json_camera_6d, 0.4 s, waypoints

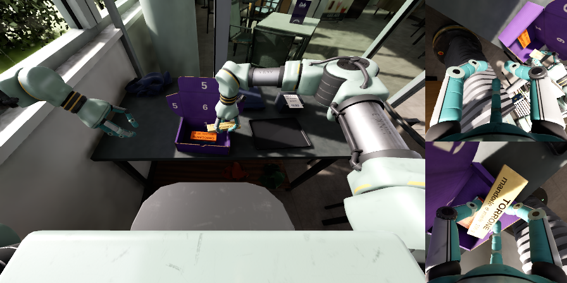R 56 -64 640, 0 58 81, 18 80 -57, 41, tips 0 -36 147, 19 14 145, -21 14 145. L -300 -40 521, 57 44 69, 28 -90 34, 35, tips 0 25 147, 22 -13 146, -22 -13 147. Base. Camera 1401, 0 -58 -82
{"right": {"position": [0.056, -0.064, 0.640], "rotation": [0.984, -0.146, 0.104, 0.179, 0.801, -0.571], "gripper": 0.041, "thumb": [0.000, -0.036, 0.147], "index": [0.019, 0.014, 0.145], "middle": [-0.021, 0.014, 0.145]}, "left": {"position": [-0.300, -0.040, 0.521], "rotation": [-0.772, 0.004, 0.635, 0.276, -0.899, 0.340], "gripper": 0.035, "thumb": [0.000, 0.025, 0.147], "index": [0.022, -0.013, 0.146], "middle": [-0.022, -0.013, 0.147]}, "base": [0.000, 0.000, 0.000]}

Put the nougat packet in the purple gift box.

{"right": {"position": [-0.043, -0.048, 0.676], "rotation": [0.996, 0.074, -0.049, -0.089, 0.813, -0.575], "gripper": 0.026, "thumb": [0.000, -0.024, 0.144], "index": [0.016, 0.006, 0.142], "middle": [-0.018, 0.008, 0.143]}, "left": {"position": [-0.301, -0.040, 0.520], "rotation": [-0.772, 0.003, 0.635, 0.275, -0.899, 0.339], "gripper": 0.035, "thumb": [0.000, 0.025, 0.147], "index": [0.022, -0.013, 0.146], "middle": [-0.023, -0.012, 0.147]}, "base": [0.000, 0.000, 0.000]}
